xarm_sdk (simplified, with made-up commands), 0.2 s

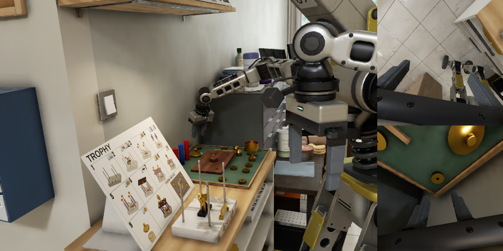R 342 -686 84, 14 -34 -93, 92 39 0, 40. L 342 344 305, 0 0 -100, 0 -100 0, 110. Base. Camera 629 843 535, -15 -96 -25, -98 17 -6
right.set_servo_cartesian([341.8, -685.7, 84.2, -179.7, 21.5, 113.3])
right.set_gripper_position(309)
left.set_servo_cartesian([341.7, 343.5, 305.0, 180.0, 0.0, 0.1])
left.set_gripper_position(850)
base.move(0.0, 0.0, 0.0)

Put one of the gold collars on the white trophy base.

right.set_servo_cartesian([342.6, -687.6, 79.1, -179.8, 21.7, 113.2])
left.set_servo_cartesian([341.8, 343.7, 304.9, 180.0, 0.0, 0.1])
